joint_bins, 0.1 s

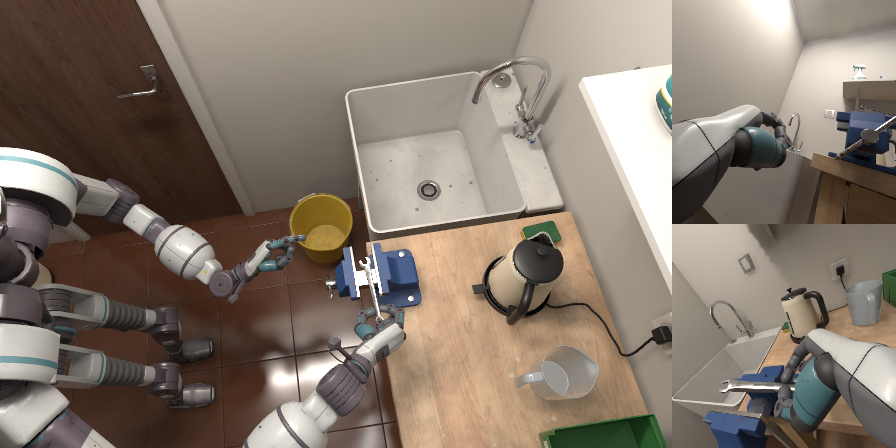R joints 62 44 -45 94 -103 39 -133, 810 -115 1023, 1 82 -57, 100 -1 0, 0, tips 24 42 133, 28 68 136, 9 56 79. L joints 16 26 -43 101 -95 -64 156, 611 131 826, 97 -19 -18, -26 -68 -69, 0, tips 45 -96 117, 40 -136 150, 8 -50 80. Torso joints 510. Camera 729 -446 2256, 1 43 -90, 99 -14 -6

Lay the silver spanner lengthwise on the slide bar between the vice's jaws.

125 127 128 127 127 125 127 0 128 128 128 128 128 128 128 128 128 128 128 128 128 128 128 128 0 128 128 128 128 128 128 128 128 128 128
